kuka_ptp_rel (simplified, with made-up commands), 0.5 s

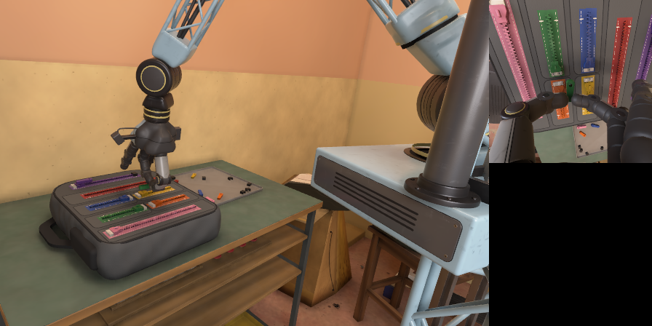R joints -52 38 -2 112 -10 24 47, 488 482 856, 15 3 -99, 97 21 15, 4, tips 0 -16 158, 30 113 166, 0 11 161, -30 105 171. Torso joints 501. Base. Camera -307 629 1184, 85 -44 -30, -43 -90 9

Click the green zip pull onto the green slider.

PTP_REL {A1 -1.93, A2 1.47, A3 1.63, A4 -1.96, A5 -1.13, A6 0.09, A7 -1.73}
GRIP(0.0)
SET_thumb({thumb_x 0.0, thumb_y 2.2, thumb_z -1.8})
SET_index({index_x 0.0, index_y -9.3, index_z 4.2})
SET_middle({middle_x 0.0, middle_y -3.9, middle_z -2.9})
SET_ring({ring_x 0.0, ring_y -4.2, ring_z 1.8})
